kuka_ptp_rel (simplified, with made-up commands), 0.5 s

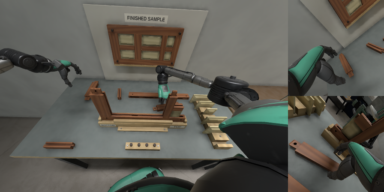R joints 67 49 -73 67 93 -111 -150, 440 -348 826, 0 0 -100, -98 20 0, 66, tips 15 6 125, 23 87 125, 6 87 125, -10 40 66, -22 39 60. L joints 93 40 -90 78 78 -41 14, 671 129 995, 16 -9 -98, -86 48 -18, 79, tips 15 0 125, 24 -93 125, 6 -93 125, -10 -40 66, -21 -39 60. Torso joints 270. Base. Head -24 41. Camera 119 -34 1325, 62 -31 -72, -40 -91 4

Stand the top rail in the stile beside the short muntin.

R: PTP_REL {A1 -1.00, A2 -0.98, A3 -0.21, A4 -1.86, A5 -0.87, A6 1.18, A7 -1.23}
R: GRIP(66.3)
L: PTP_REL {A1 -0.03, A2 -0.06, A3 0.01, A4 -0.13, A5 0.06, A6 0.01, A7 -0.09}
L: GRIP(78.6)
